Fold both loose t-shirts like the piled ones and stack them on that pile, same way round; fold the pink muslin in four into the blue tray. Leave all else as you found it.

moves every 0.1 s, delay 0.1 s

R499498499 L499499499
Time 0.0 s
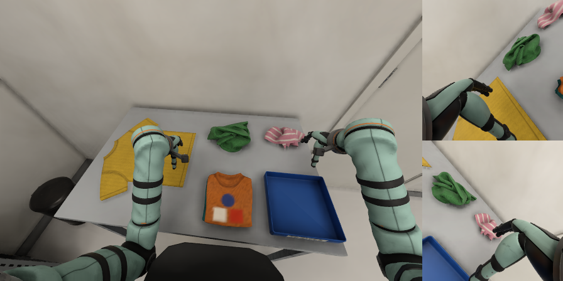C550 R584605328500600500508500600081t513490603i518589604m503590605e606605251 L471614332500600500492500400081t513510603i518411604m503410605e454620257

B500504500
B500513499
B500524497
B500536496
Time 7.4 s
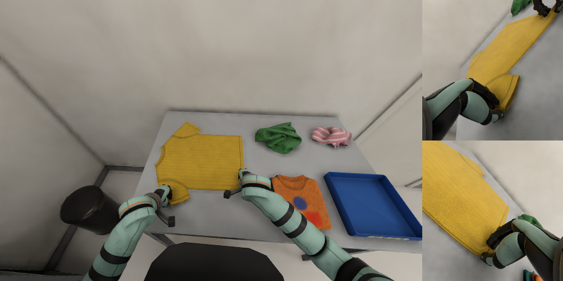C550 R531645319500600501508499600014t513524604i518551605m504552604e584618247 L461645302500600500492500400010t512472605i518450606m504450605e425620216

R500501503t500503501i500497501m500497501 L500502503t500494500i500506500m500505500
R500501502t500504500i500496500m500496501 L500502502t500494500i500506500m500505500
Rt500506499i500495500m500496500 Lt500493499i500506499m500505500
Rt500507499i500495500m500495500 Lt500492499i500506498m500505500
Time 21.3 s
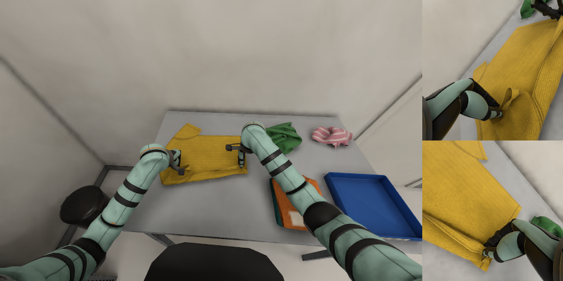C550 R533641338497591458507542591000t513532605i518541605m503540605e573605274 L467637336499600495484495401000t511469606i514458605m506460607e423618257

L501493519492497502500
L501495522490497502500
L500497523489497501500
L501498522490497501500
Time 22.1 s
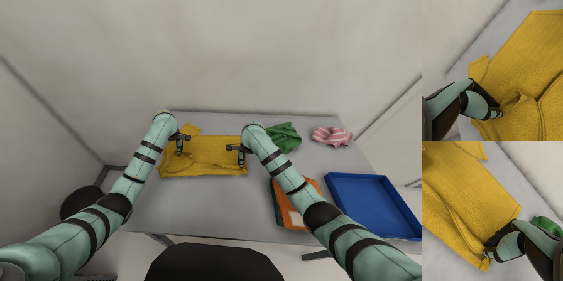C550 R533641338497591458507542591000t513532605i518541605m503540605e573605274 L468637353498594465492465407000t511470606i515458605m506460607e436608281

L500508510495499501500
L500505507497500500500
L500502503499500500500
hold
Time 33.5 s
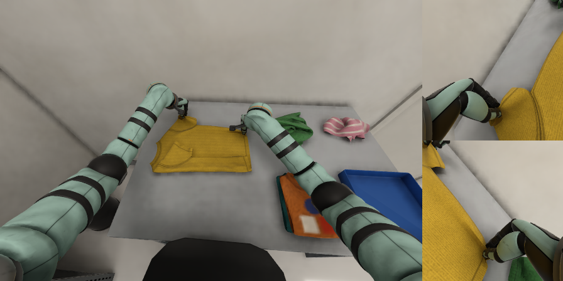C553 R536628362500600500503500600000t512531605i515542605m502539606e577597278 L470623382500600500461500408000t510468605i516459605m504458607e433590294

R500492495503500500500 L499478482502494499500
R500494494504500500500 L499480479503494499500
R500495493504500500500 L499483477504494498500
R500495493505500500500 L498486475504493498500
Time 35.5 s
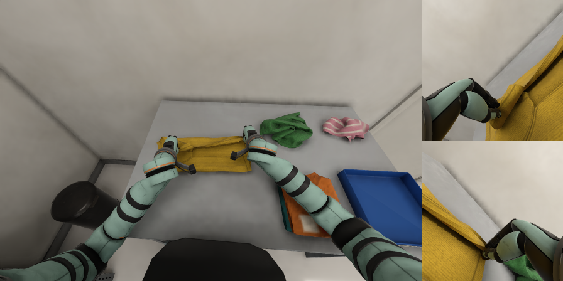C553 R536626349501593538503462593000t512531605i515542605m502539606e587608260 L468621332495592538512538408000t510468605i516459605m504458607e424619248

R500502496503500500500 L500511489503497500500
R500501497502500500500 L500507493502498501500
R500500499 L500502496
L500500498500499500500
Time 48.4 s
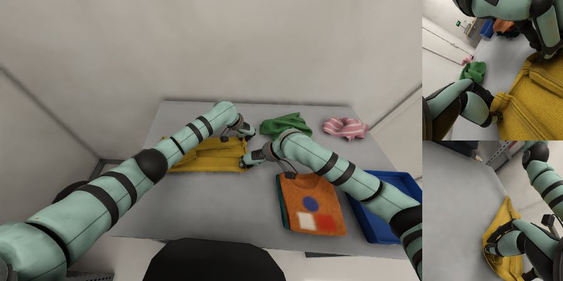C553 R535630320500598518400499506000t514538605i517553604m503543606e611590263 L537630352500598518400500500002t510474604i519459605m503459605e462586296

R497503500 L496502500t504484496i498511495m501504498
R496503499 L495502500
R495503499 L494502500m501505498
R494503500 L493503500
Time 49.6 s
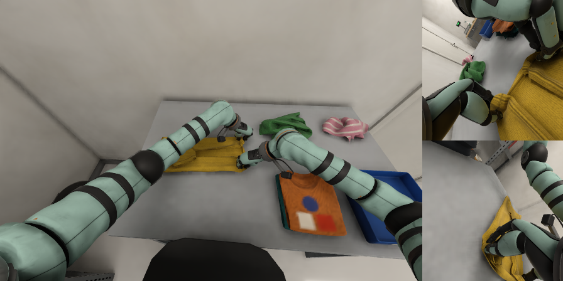C553 R532630321500598518400499506000t514537605i518551604m503542606e609590265 L534630352501598518400501500000t510472604i522460605m503458606e459587296

R499502499 L498502500i496511495
R498498499 L497498500
R497493499 L496492500
R495484499 L494484500t506484495
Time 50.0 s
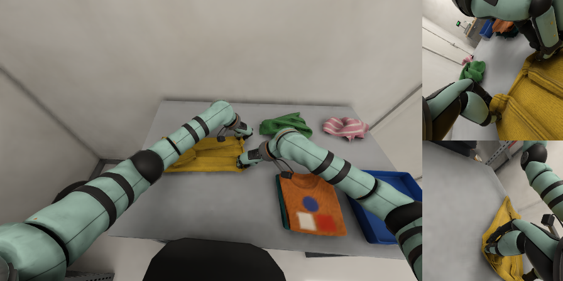C553 R532630320500598517400499506000t514539605i518551604m503542606e609590265 L533630352500598517400500500001t508472604i514459605m503459606e458587296

R493477498 L493477499
R490474498 L490473498
R487473498500500499500 L487473498
R484474499 L483474500499500499500
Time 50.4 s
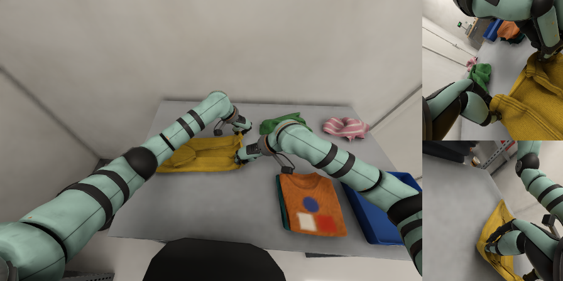C553 R529620320501598517400499506000t515540604i518551604m503542606e609586268 L530620352501598518400501500001t508472604i514459605m503459606e454586297

R482475500500501498500 L481475500499500498500
R480477499 L480477500500500498500
R479478499500500498500 L479479500500500498500
R478480499500500498500e482492520 L478480500499500498500
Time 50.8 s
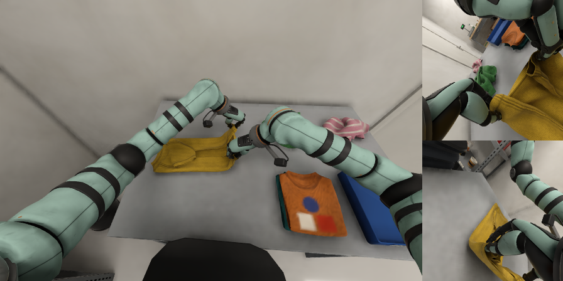C553 R521610320503598518400502507000t515540604i518551604m503542606e605580276 L523610352503598518400503500001t508472604i514459605m503459606e447584299

R477482499500500498500e480492519 L477481500499500497500
R476483499500500498500e479490519 L475483500500501497500
R474484499500500497500e477489519 L473484500500501497500
R475487499500500497500 L474487499
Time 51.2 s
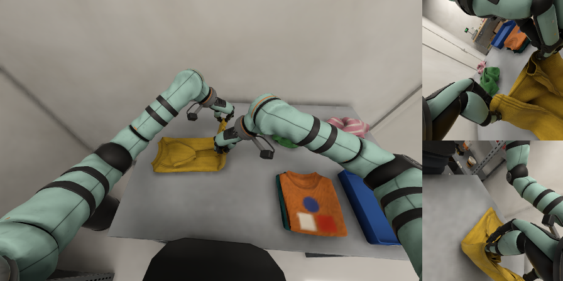C553 R511602320507598517400506507000t515540604i518551604m503542606e597575284 L512602352507598518400507500001t508472604i514459605m503459606e438584299

R478489499500500498500 L477489499499500498500
R482492498500500499500 L482492499499500498500
R488495499500500499500 L487495500500500498500
R494497499 L493497500
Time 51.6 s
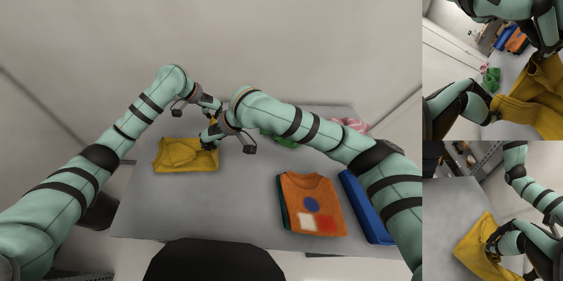C553 R502598320511598517401510507000t515540604i518551604m503542606e589571291 L503598352510598517401510500001t508472604i514459605m503459606e430583298

hold
R500498498
hold
R500499499
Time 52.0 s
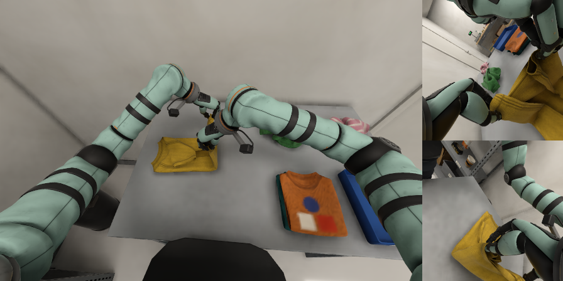C553 R501598320511598517401510507000t515540604i518551604m503542606e587570292 L502598352511598517401511500001t508472604i514459605m503459606e429583298

hold
hold
L501499499
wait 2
R494499499500500499500 L494498499
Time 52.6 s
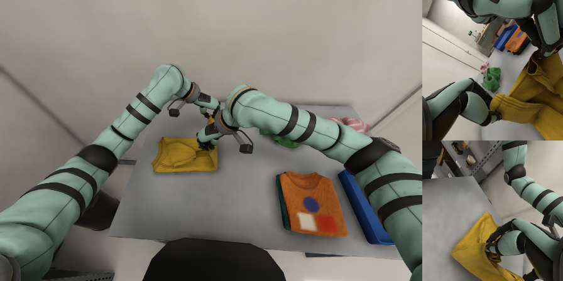C553 R501598320511598517401510507000t515540604i518551604m503542606e587570292 L503598352511598517401511500001t508472604i514459605m503459606e429583298

R488499499 L488498499500500499500
R481499499500501498500 L481499499500500498500
R476499499500501498500 L476500499500500498500
R474500499500500497500 L473501499500501497500
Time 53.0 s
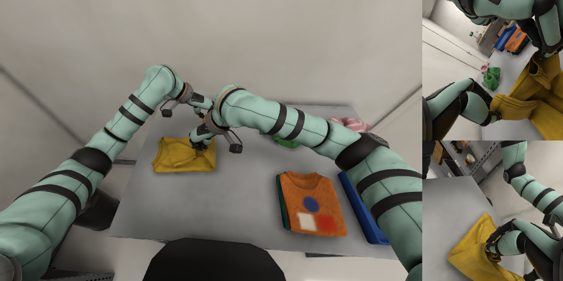C553 R495598320513598516401512508000t515540604i518551604m503542606e582569294 L496598352513598517401513500001t508472604i514459605m503459606e425584296

R473500498500500497500 L472501499500501497500
R473500498501500498500 L472501499500500498500
R474502499501500498500 L473502499500500498500
R474504499500500498500 L474505499499500497500
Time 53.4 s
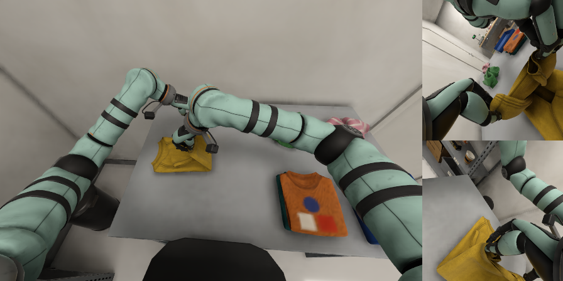C553 R483599320518597516402517508000t515540604i518551604m503542606e570567297 L484599352517597517401517501001t508472604i514459605m503459606e417586292

R474507498500500498500 L474507499499500497500e491507489
R475511499501501498500e471505497 L475510500500500497500
R475513499501501498500e471507496 L476514500500500497500
R476516498500500498500 L476516499500501497500
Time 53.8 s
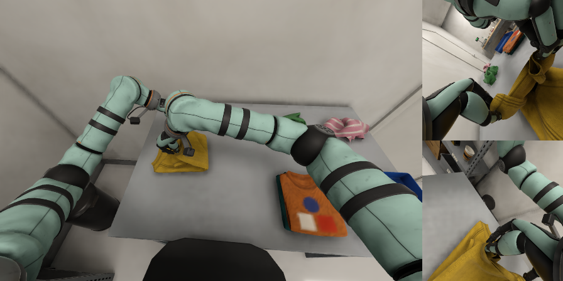C553 R472604320522596516403521509000t515540604i518551604m503542606e557567298 L473604353522596516403522501001t508472604i514459605m503459606e412589287

R478517499500500498500 L477517499500501497500
R480517499501500498500 L479517499500500497500
R481517498 L481517499500500497500
R482519498501500499500e478499494 L482519498500500497500
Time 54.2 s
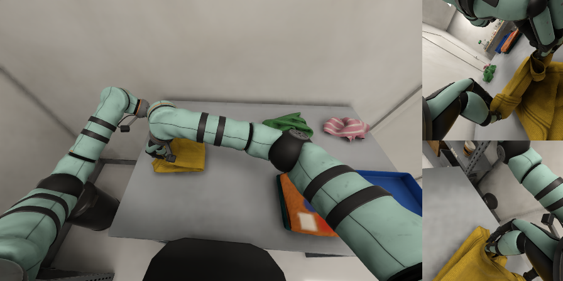C553 R462612320526595516403525508000t515540604i518551604m503542606e545568295 L463612353527595516404527502001t508472604i514459605m503459606e408592282

R483520499500500499500e478491496 L483520499500500497500
R485518499500500499500e480491496 L486519499500500497500
R488517499e483495495 L488517499500500497500
R492513499e487498495 L492513499500500498500
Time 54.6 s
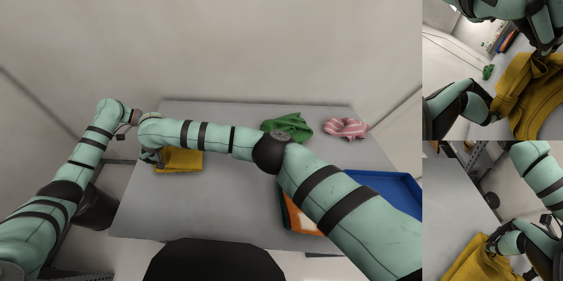C553 R454621320528595516404527508000t515540604i518551604m503542606e536566293 L456621353533593516406533502001t508472604i514459605m503459606e408595278

R496508499e491498497 L495508499500500499500
R499504499501500500500 L498503498
hold
R501498499
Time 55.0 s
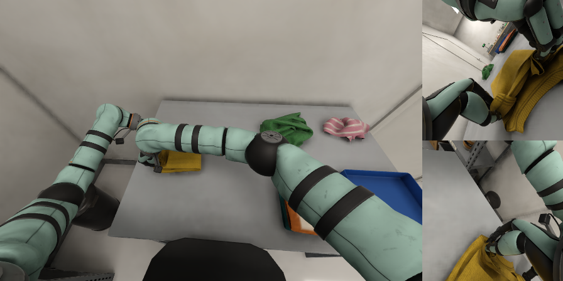C553 R452625320528595516404527509000t515540604i518551604m503542606e532565292 L453625352534593516406534502001t508472604i514459605m503459606e408597277

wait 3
R502498498
R503498498 L501498499
hold
hold
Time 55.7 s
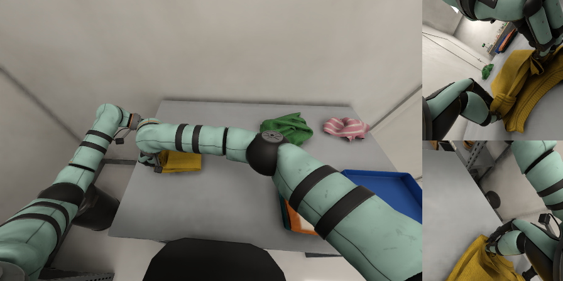C553 R453625320528595517404527509000t515540604i518551604m503542606e532565292 L453625352534593516406534502001t508472604i514459605m503459606e408597277

L501498499
hold
R501499499500500501500t499509496i500497499m500495497 Lt505487496i502510496m500503498
R501499499500500502500t498497499i500502500m500505499 L501498499500500501500t505496499i503499500m500494500
R500498498500500502500t498482501i500508501m500516500e501497501 L500498499500500502500t504507500i503484501m500482501
R499498498500500503500t498480501i500510501m501519500e500494502 L499498499501500503500t503512500i501480500m500480500
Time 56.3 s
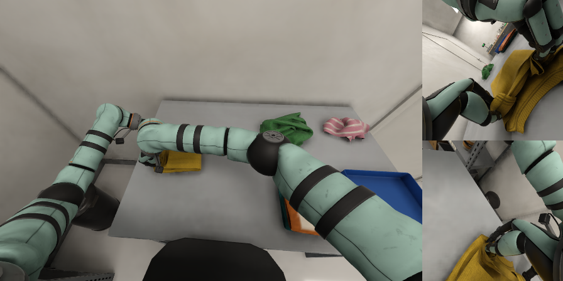C553 R453625320527595517404526508000t515540604i518552604m503543606e533565292 L454625353534593516406534502002t509472604i517458605m503457606e408597277

R499499499500500503500t498478500m501516500e500495502 L499499499501500504500t502513500i500481499
R499499499500500503500t499488499m500508499e500497501 L498499499500500504500t501507500i500490499m500494499
R498499499500500503500t500495500e500498501 L497498499500500504500i500497500
R497498499500500504500t500499500e500498501 L497498499500499504500
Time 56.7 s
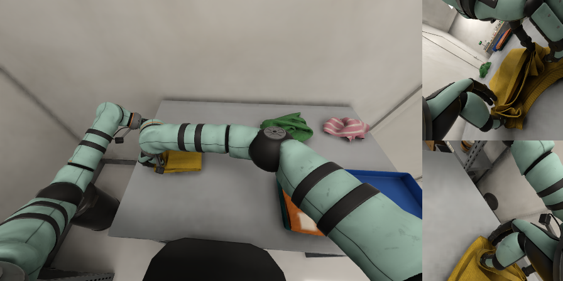C553 R452625320523596516403522508032t512518605i518562605m504562605e534563293 L452625353529594516404529502033t513484604i518438605m503438606e408596278

R497498498500500504500e500498500 L498499499500499504500
R497498498500499504500m500499500e500498500 L497498499500500504500t500499500
R496499499500499504500e499499500 L496498499500500505500
R495499499501500505500e499500500 L495499499500499506500
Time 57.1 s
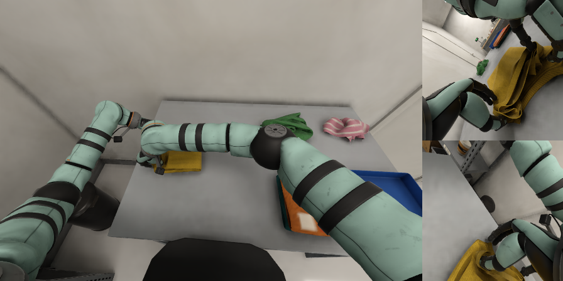C553 R450625320517597516402516508033t512517605i518562605m503563605e534562294 L451625353523596516403523501034t513484604i518438605m503438605e406595278

R493499499501500506500e498500499 L492499500501499508500
R491499499500499506500e497501498 L491498499501500509500
R490499498500499506500e496503497 L490498499500499508500
R491498499500500506500e496502498 L490498499500499508500
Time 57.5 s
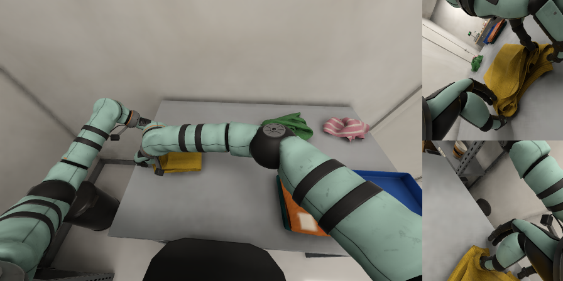C553 R446626320509598517401508507033t512517605i518562605m503562605e533561294 L447626353512598517401512501033t513483604i518438605m503438605e404593278

R492498499500500506500e496502498 L492498499500500507500
R494499498501499504500 L495499499500500505500
R498497498501500502500 L497497499500500503500
R500493499500500501500 L500493499
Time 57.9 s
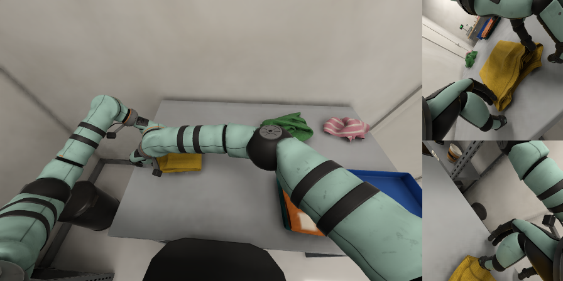C553 R441626320502598517400501506033t512517605i518562605m503562605e532562293 L442626353502599517400502500033t513483604i518438605m503438605e403591278

R503488499 L503488499
R505484498 L504484499
R504486498 L504485499
R503492499
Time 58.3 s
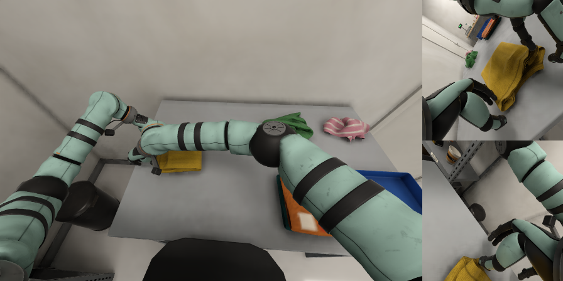C553 R442621320501598518400500506033t512517605i518562605m503562605e534559294 L443622353501599517400501500033t513483604i518438605m503438605e402589279

hold
hold
R504499499t500497500i500503500m500503500 L503499498t500503500i500497500m500497500
R508500500t500493500i500507500m500507500 L506499498t500506500i500494500m500494500
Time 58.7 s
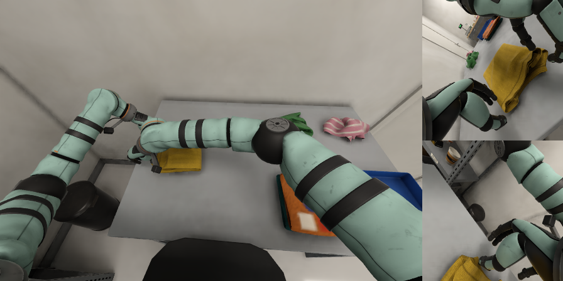C553 R442620320501598517400500506033t512517605i518562605m503562605e534558295 L443620353501599517400501500033t513483604i518438605m503438605e401589279

R511501501t500494500i500506500 L509500498
R512502501 L510501498
R512503501 L509503498
R511504501 L508505499
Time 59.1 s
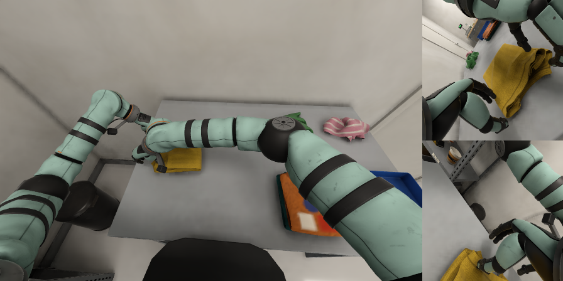C553 R446621321501598517400500506045t512511605i518568605m503568605e538559296 L446621353501599517400501500044t513488604i518432605m503432605e402589280

R507506499 L506506499
R504507499 L504506498
R503508499 L502508498
R502510499 L502510499
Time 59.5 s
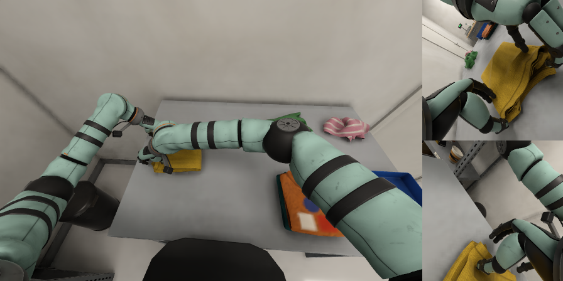C553 R449624321501598517400500506046t512510605i518568605m503569605e540561296 L449624352501599517400501500044t513489604i518432605m503432605e404591279

R502510499 L502510499
R502509499 L501509499
R501507498 L501507499
R501505498 L500506499
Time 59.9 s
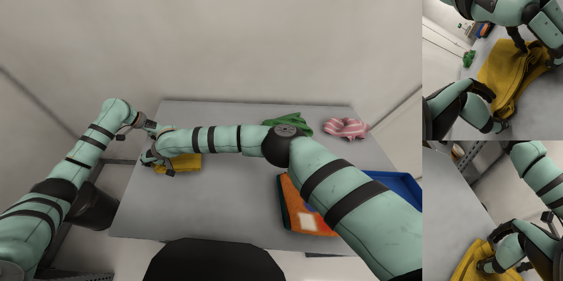C553 R450629321501598517400500506046t512510605i518568605m503569605e540564295 L449629353501599517400501500044t513489604i518432605m503432605e405593279

R501505500 L500506499
R501504501t503499500 Lm501500500
Rt504499500
L500505500500500502500i502499501
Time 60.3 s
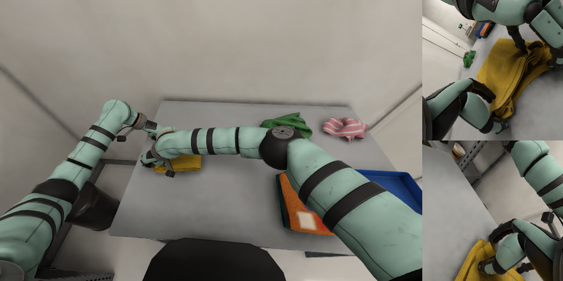C553 R449630322502598518400501506046t510510604i518568605m503569605e539565296 L449630353502598517400502500044t513489604i517433605m503432605e406594280

Rt505499501 Li502498501
hold
Rt506499501
hold
Rt506499501
R501503500500500500500t503505501i500495500m500495501 L499505499499500499500t500495500i501504500m500505500
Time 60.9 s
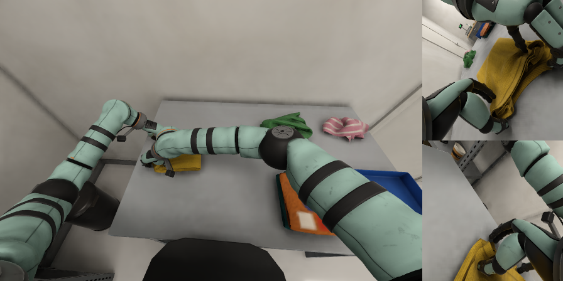C553 R449630322502598518400501506046t511510604i518568605m503569605e539565296 L449629353502598518400502500044t513489604i517433605m504432605e406594280

R501503500500501498500t502505500m500495500 L498504500499500494500
R501503500500501497500i500495500m500495500 L499503500500501493500t500495500i500505500m500505500
R500503500t502504500i500495500m500495500 L499503499500501496500t500496500m500505500
Rt502504500i500494500m500495500 L500502499t500496500i500505500m499505500
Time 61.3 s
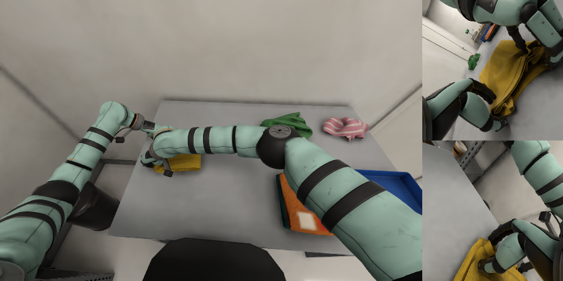C553 R449630322506598518400505507039t511512604i518563605m503563605e537564295 L449630353511598517401511500036t513484604i517435605m504437605e406595279

R502502500m500495500 Lm500505500
Rt502505500i500494500m500495500 L501502500t500496500m500505500
R502502499t502505500i500494500m500495500 L501502499i501505500m500506500
R503502499i500494500m500495500 L501502499t500496500
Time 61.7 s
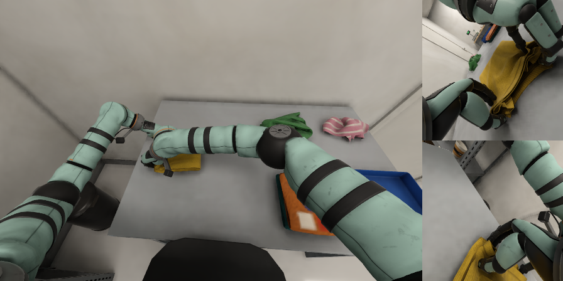C553 R450630322506598518400505507031t511513604i518557606m503557605e537564295 L449630353512598517401512501029t513481604i517437605m504441606e406595279

R503503500t501505501i500494500m500495500 L502502500t500496500i501504500m500506499
R503503500t502505501i500494500m500495500 L503502500t500496500i500504500m500506499
R504503500t502505501i500494500m500495500 L503503499t500496500i500504500m500506499
R505503500t502507500i500493500m500494500 L503503499t500496500i500504500m500505500
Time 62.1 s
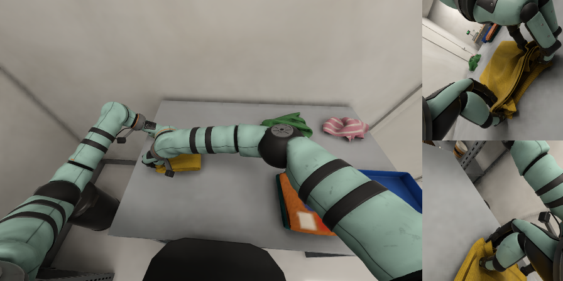C553 R451630322506598518400505507021t511517605i518550606m503551606e538563296 L451630353512598517401512501020t513477604i517441605m503447605e406595279

R506503500t502508500i500493500m500494500 L503503500t500496500i501503500m500505500
R506504500t502508500i500492499m500494500 L504503500t500496500i501503501m500505500
R506504500t502507500i500492498m500493500 L505503499t500495500i501503501m500506500
R506504500499500500500t502503499m500493499 L504504499t500495500i500503501m500506500
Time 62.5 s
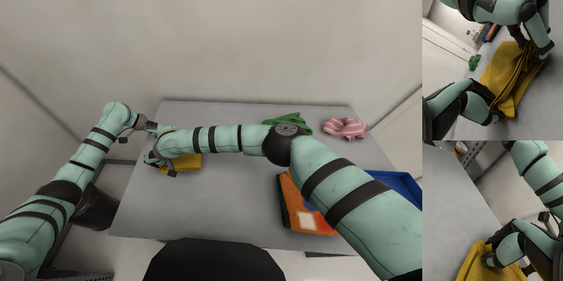C553 R452630322506598518400505507010t511522605i518544606m503545606e540563297 L452630353512598517401512501012t513473605i517447605m503451606e407595279

Rt502504499i499497499 Lt500494499i500504500m500506499
Rt503511498i498494498m501496498 Lt499493499i500504500m500507499
Rt503518496i498491496m501496497 Lt499497499i501504500m500507499
Rt504522494i498487495m501494497 Lt500495499i500501500m500503499
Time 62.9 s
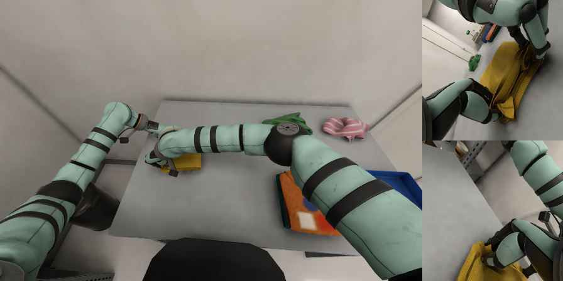C553 R453630322506598517400505507006t510523605i518541605m504541606e541563297 L453629353512598517401512501007t513472605i517451605m503456606e407595279

Lt501487496i500505498m501505497
Rm500494497 L500505500t501480494i500508497m501506496
Rt504521493m500493496 Lt501479492i500510496m501507496
Lt501481493
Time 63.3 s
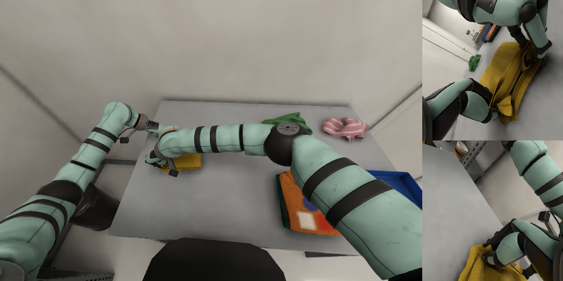C553 R453630322506598517400505507003t510525605i520538604m504541606e541563297 L453629353512598517401512501003t514470605i517452605m504457606e407595279

hold
hold
R501502500e500499500 L499502499
R501499500 L499500499
R502496500 L500496500
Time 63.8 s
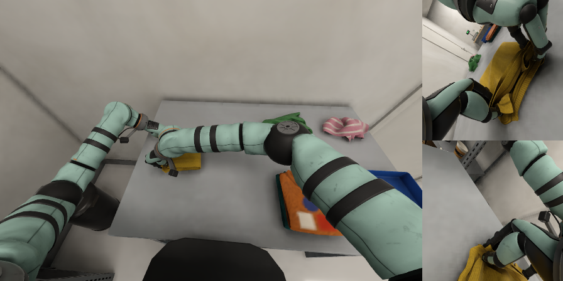C553 R453629322506598517400505507002t510525605i520538604m504541606e541562297 L453629353511598517401511501002t514469605i518453604m504456606e407595279

R502492500 L501492499
R502489499 L502489499
R502487498 L501487499
R502487498 L501487498
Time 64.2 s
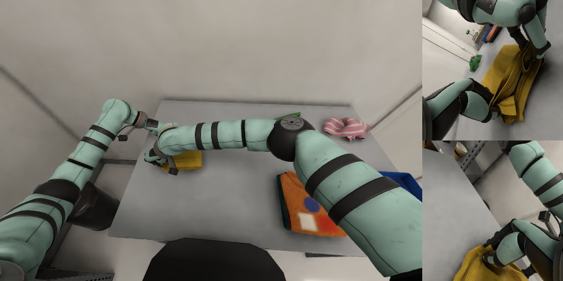C553 R454626321506598517400505507002t510525605i519538604m504541606e543560297 L453626352511598517401511501001t514469605i518454604m504456606e406594278

R501488498 L502488498
R501491498 L501491499
R501494499 L501494499
hold
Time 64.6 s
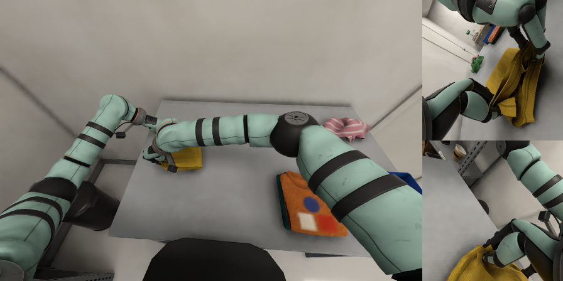C553 R454622321506598517400505507002t510525605i519538604m504541606e544557298 L454622352511598517401511501001t514469605i518454604m504456606e405592279

hold
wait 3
R501501498 L500501499498500500500
R501504498 L500504498497500499500
R501505499 L500504498497500498500
